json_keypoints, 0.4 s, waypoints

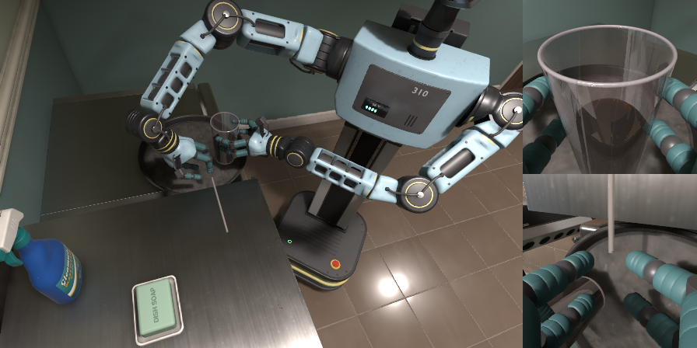R 421 -404 108, -37 37 -85, 60 -60 -53, 22, tips 19 -19 131, 19 19 131, -19 19 131, -19 -19 131. L 294 -391 138, 2 -98 -21, -100 -2 0, 71, tips 19 42 131, 19 -45 131, -19 -41 131, -19 38 131. Camera 850 -74 785, -58 -21 -79, -45 89 10
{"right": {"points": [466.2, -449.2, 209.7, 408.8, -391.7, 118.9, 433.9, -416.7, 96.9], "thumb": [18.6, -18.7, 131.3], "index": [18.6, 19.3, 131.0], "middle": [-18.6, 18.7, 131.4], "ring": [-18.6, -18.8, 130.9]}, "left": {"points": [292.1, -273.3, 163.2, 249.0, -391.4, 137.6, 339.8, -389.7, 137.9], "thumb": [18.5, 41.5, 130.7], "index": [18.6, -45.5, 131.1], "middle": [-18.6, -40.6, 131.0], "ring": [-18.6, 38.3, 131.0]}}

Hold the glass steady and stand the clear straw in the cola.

{"right": {"points": [466.1, -449.1, 209.9, 408.9, -391.8, 118.9, 433.6, -416.4, 97.2], "thumb": [18.6, -19.3, 131.3], "index": [18.6, 18.7, 131.4], "ring": [-18.6, -18.9, 131.5]}, "left": {"points": [292.2, -272.7, 142.0, 256.5, -390.7, 116.6, 332.6, -389.2, 116.8], "thumb": [18.6, 22.5, 128.2], "index": [18.6, -14.0, 127.1], "middle": [-18.6, -9.2, 124.2], "ring": [-18.6, 8.1, 124.2]}}
